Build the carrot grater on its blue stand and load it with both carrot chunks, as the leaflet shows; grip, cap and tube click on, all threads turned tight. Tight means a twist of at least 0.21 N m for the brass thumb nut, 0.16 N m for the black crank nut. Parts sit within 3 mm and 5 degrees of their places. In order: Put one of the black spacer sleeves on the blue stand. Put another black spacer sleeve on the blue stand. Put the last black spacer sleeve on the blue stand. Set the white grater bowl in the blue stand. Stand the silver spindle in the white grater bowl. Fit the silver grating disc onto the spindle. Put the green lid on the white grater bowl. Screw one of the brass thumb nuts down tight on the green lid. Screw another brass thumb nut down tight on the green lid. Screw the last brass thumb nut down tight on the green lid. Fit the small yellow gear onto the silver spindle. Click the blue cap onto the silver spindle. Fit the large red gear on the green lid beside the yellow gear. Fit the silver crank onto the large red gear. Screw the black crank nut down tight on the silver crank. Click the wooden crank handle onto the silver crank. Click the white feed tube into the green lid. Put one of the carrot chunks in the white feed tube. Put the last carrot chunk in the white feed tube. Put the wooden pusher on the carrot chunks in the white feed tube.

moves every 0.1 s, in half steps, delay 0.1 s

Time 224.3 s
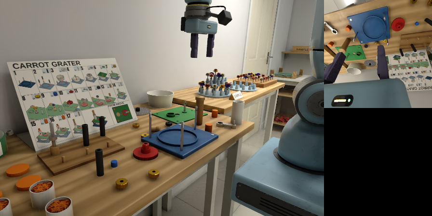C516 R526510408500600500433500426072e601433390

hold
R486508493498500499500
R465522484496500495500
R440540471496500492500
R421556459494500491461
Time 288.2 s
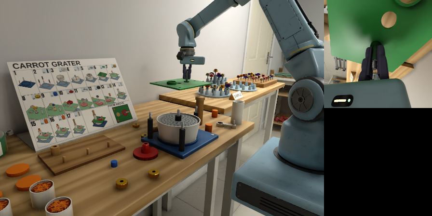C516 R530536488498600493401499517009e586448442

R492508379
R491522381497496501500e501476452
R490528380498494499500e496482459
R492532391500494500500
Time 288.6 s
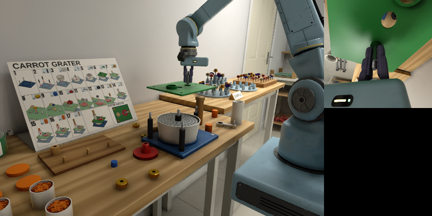C516 R528539461498600493401499513009e586442430

R492532398
R495526417499496502500
R498514443
R498506470498498499500
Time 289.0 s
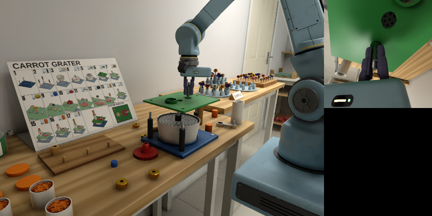C516 R526545441498600493400499510009e584440423

hold
hold
hold
R499520502499500502500
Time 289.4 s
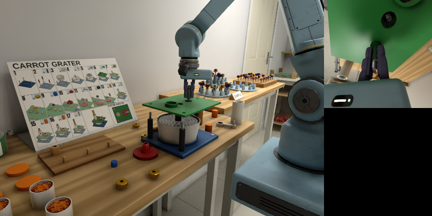C516 R526546439499600493400500509009e584440423

R496538502
R497534501
R500518500
R501508498
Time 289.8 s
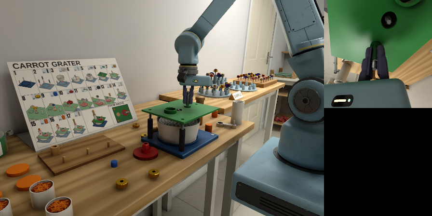C516 R526552439498600492400499509009e580443427

R500502500
hold
hold
R500510500
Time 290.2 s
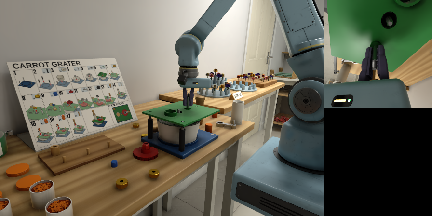C516 R526553439498600492400499509009e580443427

R500518500
R499514502
R500504500
hold
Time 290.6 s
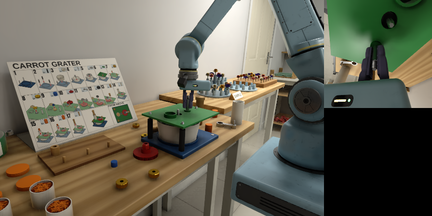C516 R525555439497600492400498509009e579444429

hold
R500496500
R500492500
R500496500
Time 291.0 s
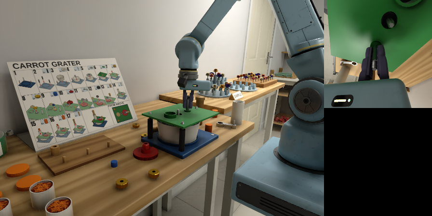C516 R526555439498600492400499509009e579443428

R502506501
hold
hold
R501498498
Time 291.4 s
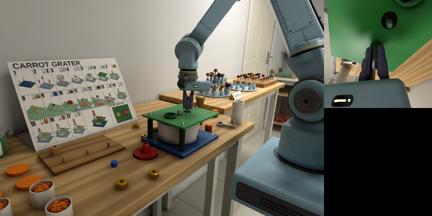C516 R526556439498600492400499509009e578444429

hold
hold
R500506500
R502516501498500499512
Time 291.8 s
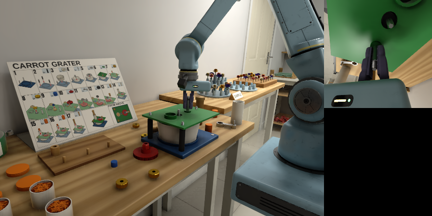C516 R526556439498600492400499509009e578444429

hold
R500502500
hold
hold
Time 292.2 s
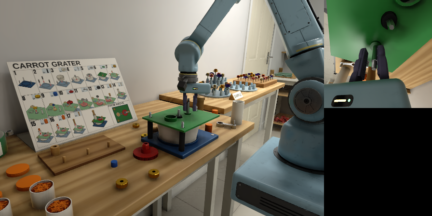C516 R526558439499600492400500509021e577445430

hold
R499476502
R495450504
R498436503e535480473
